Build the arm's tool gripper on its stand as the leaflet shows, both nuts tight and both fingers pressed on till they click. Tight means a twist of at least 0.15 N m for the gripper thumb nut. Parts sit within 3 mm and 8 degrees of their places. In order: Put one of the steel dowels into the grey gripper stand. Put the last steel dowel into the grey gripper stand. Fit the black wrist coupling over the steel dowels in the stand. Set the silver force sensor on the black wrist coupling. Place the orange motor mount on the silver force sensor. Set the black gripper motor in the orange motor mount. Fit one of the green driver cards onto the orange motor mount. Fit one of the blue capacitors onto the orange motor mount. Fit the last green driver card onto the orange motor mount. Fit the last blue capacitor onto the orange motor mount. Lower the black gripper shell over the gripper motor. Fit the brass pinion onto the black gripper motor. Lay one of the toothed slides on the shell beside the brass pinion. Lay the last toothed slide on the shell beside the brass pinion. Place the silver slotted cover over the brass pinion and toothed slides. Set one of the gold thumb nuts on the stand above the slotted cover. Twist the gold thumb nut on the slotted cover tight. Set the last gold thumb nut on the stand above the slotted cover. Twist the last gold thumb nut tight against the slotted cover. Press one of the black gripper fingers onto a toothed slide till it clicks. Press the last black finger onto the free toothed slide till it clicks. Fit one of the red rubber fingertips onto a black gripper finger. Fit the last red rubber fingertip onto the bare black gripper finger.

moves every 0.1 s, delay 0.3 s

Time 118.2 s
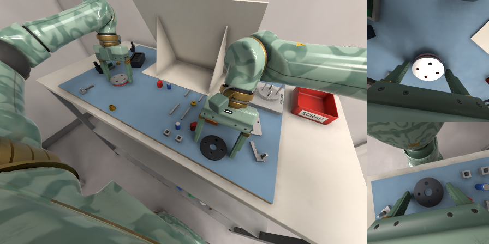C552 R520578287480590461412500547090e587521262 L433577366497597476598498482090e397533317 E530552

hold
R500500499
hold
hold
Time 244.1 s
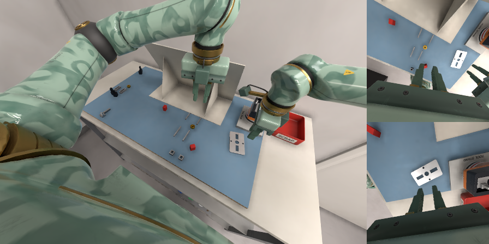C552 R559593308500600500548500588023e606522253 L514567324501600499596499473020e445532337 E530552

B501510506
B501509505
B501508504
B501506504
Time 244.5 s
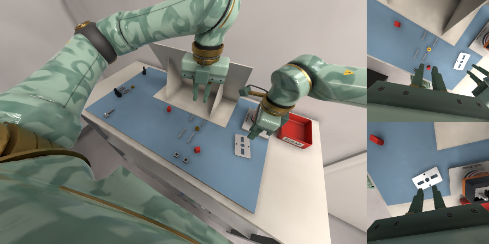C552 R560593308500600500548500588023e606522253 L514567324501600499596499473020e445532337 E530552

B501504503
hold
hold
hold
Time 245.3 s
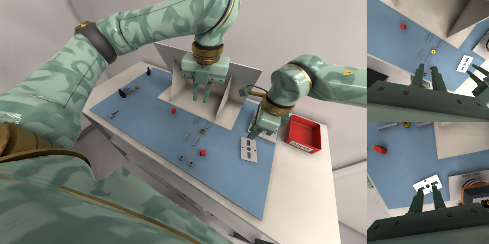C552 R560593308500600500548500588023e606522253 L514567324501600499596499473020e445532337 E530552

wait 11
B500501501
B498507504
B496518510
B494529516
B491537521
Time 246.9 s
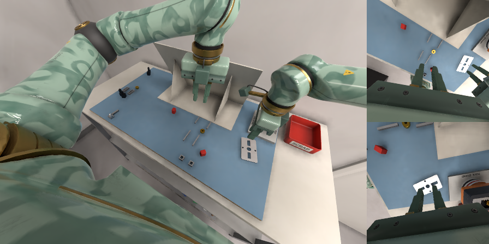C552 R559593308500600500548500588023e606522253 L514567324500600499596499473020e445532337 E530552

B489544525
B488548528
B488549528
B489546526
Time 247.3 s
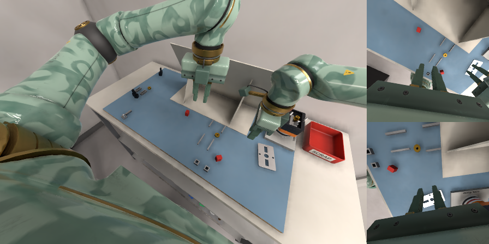C552 R559593308500600500548500588023e608522251 L514567324500600499596499473020e448531337 E530552

B491540523
B493532519
B495523513
B497512507
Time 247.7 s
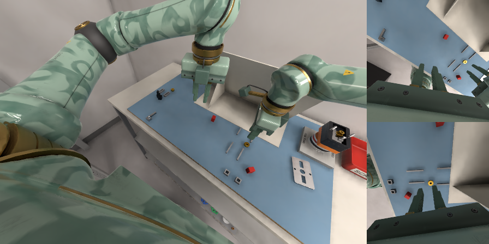C552 R560593308500600500548500588023e609522251 L514567324501600499596499473020e449532337 E530552

B501509505
B507517510
B512530518
B516541525
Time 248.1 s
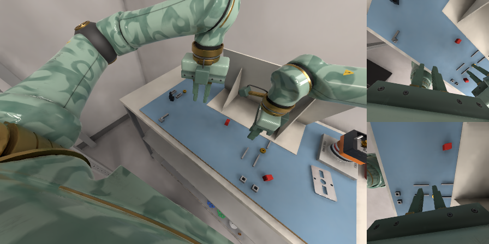C552 R560593308500600500548500588023e607522253 L514567324501600499596499473020e446532337 E530552

B518548530
B519551531
B518550530
B516543526
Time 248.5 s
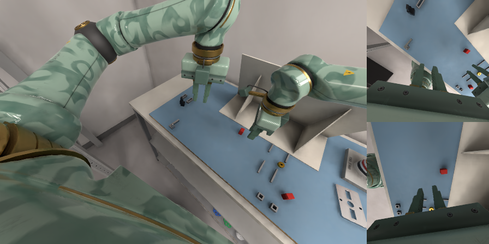C552 R560593308500600500548500588023e608522249 L514567324501600499596499473020e449531335 E530552

B513533520
B508520512
hold
hold
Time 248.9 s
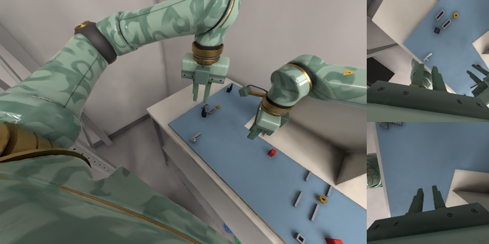C552 R560593308500600500548500588023e608522250 L514567324501600499596499473020e448531335 E530552

hold
hold
hold
hold
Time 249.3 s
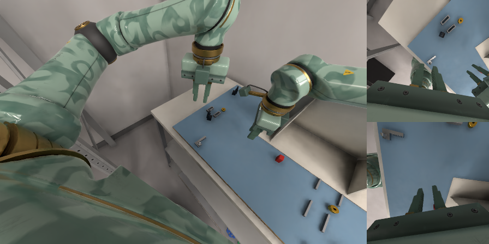C552 R559593308500600500548500588023e605522254 L514567324501600499596499473020e445532338 E530552

hold
E493496
E471484
E438466
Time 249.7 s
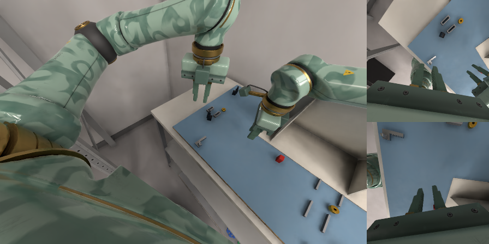C552 R560593308500600500548500588023e606522253 L514567324501600499596499473020e445532337 E530552

E405448
E386437
E385437
E405448
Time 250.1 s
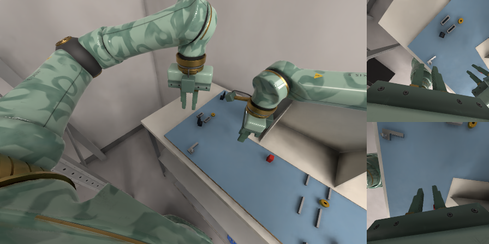C547 R548595314500600500535500594023e601523267 L501569324501600499599499487020e431533327 E522547

E439467
hold
hold
hold
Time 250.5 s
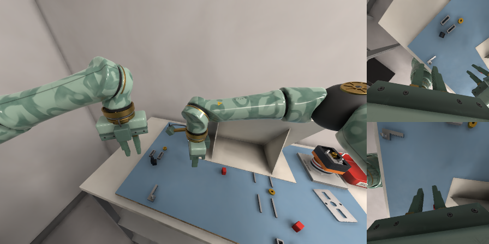C533 R506600324500600500491500600023e575529305 L459574312501600500595499531020e395538284 E496533

hold
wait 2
L495500503
R499500499 L488500508
R494501495500502500500 L476499515
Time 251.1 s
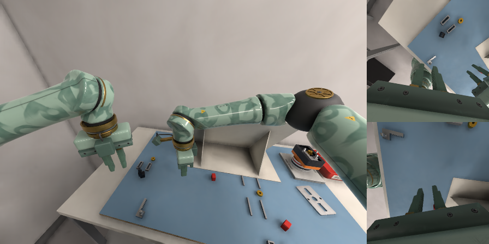C531 R499601324500600500484500599023e569529310 L454575309501600500593499538020e391539277 E492531

R487503489500505500500 L465499522
R475506479500509500500 L456499528
R464508470500513500500 L451500532
R455510464500517500500 L448500533
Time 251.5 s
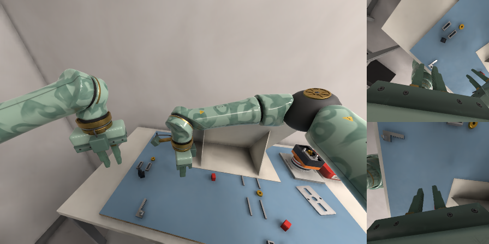C531 R498601323500600500486500599023e568530310 L447575313501600500593499538020e389540275 E492531

R451511461500518500500 L448499533e497501497
R453512462500517500500 L453499530501500501500
R458511465501516501500 L460499526
R470511474501512501500 L472500519
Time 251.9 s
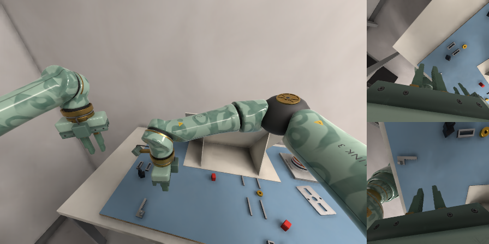C531 R482605310500600500506500600023e556533311 L427575327502600499593499538020e386543272 E492531

R482511484500507501500 L483500512
R492508492 L492499506
hold
hold
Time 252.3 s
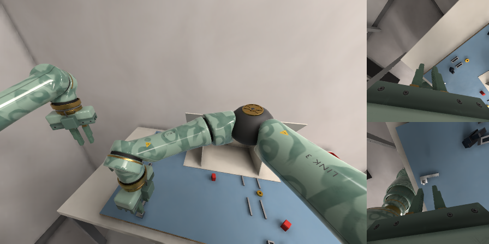C531 R467610298500600500526500597023e539538308 L412575337502600500593499538020e387544273 E492531

hold
R500505500
R499511500
R499514500
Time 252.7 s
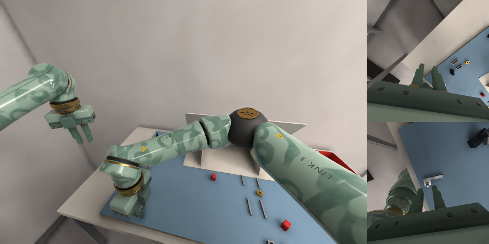C531 R465612296500600500527500596023e536540308 L410575338501600500593499538020e387544273 E492531

R499513499
R500509499
R500504499
R500501500
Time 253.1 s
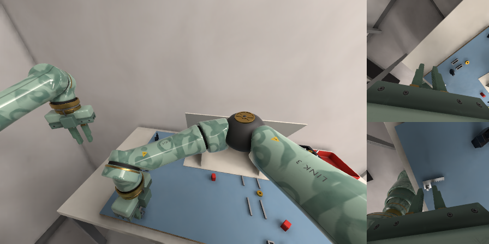C531 R465616296499600500527500596023e536542308 L410575338501600500593499538020e387544273 E492531

hold
R500500500500500500477
hold
hold
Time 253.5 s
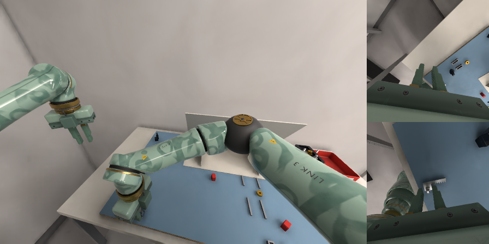C531 R465618296499600500527500596023e535544308 L410575338501600500593499538020e387544273 E492531

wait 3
R504493498500502500500
R509486495500505500500
R517473491500510500500
R524462488500515500500
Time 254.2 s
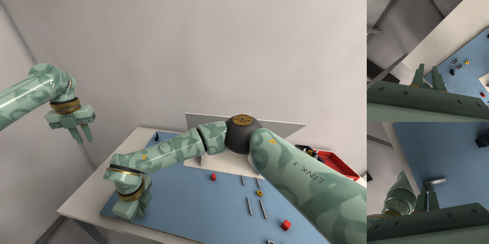C531 R465618296500600500527501596006e535544307 L410575338501600500593499538020e387544273 E492531

R532453485500519499500
R538449484500522499500
R541447485500524499500e539474501
R542449487499524499500
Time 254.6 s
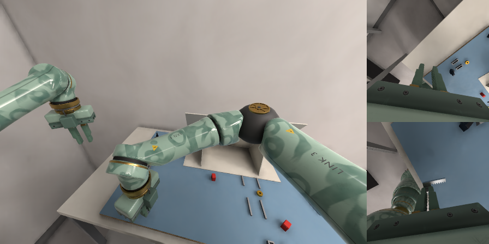C531 R473606293499600500543500590006e542538309 L410575338501600500593499538020e387544273 E492531

R543458489499524499500
R543468491499524499500
R544480493499525499500
R544489496500525499500
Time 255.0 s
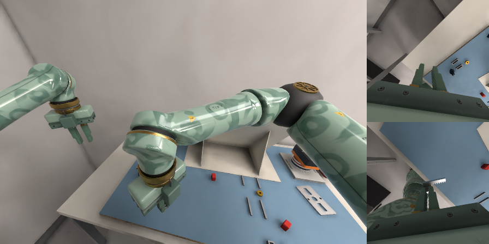C531 R490584287499600500571501571006e558526309 L410575338501600500593499538020e387544273 E492531

R545494498500524499500
R545496500500524499500
R546497502499525499500
R546497504500525500500
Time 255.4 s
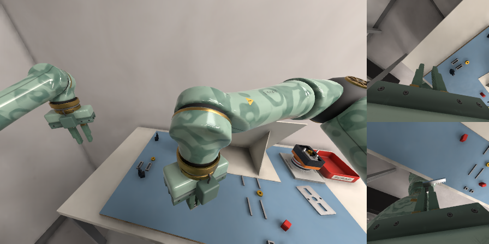C531 R508577285499600501591501542006e576523307 L410575338501600500593499538020e387544273 E492531

R547497506500524500500
R547497509500524499500
R548497511499525499500
R547497513500525499500
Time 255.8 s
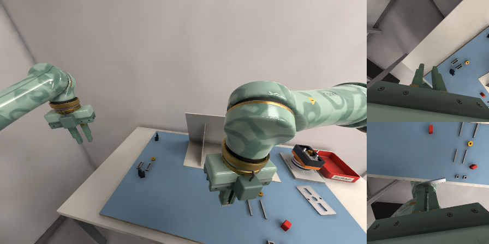C531 R527576287499600501600501508006e596525300 L410575338501600500593499538020e387544273 E492531

R548496516500525499500
R549496518500524499500
R550497520500524499500
R550497522500524499500
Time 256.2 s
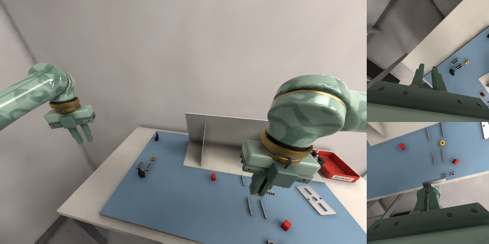C531 R546575292499600500596501473006e616529286 L410575338501600500593499538020e387544273 E492531

R550497524500525499500
R551497526500525499500
R552497529500525499500
R552497531500524499500
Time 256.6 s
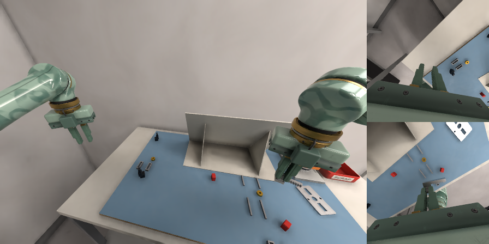C531 R567573301500600500581500441006e629535270 L410575338501600500593499538020e387544273 E492531

R553497534501524499500
R553497536501525498500
R554498537500525498500
R554498539500524499500
